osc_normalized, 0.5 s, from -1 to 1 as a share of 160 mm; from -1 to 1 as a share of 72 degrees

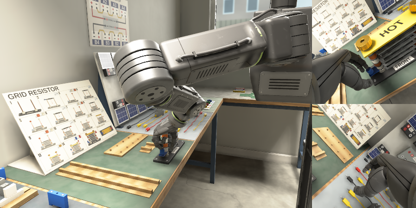R 458 -206 164, 0 0 -100, 99 15 0, 26, tips 13 13 104, 12 65 105, 5 37 62, -8 34 56, -18 33 50. L 383 83 66, 0 -17 -99, -100 1 0, 26, tips 13 -20 105, 20 -59 105, 5 -58 105, -9 -34 55, -18 -32 50. Base. Camera 133 766 378, 38 -90 -22, -92 -38 -2

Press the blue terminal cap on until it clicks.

[-0.002, 0.000, 0.001, 0.000, 0.000, 0.000, 0.36, 0.000, 0.000, 0.000, 0.000, 0.000, 0.000, 0.000, 0.000, 0.000, 0.000, 0.000, 0.000, 0.000, 0.000, 0.000, -0.004, 0.001, -0.078, 0.000, 0.000, 0.000, 0.37, 0.000, 0.000, 0.000, 0.000, 0.000, 0.000, 0.000, 0.000, 0.000, 0.000, 0.000, 0.000, 0.000, 0.000, 0.000, 0.000, 0.000, 0.000]
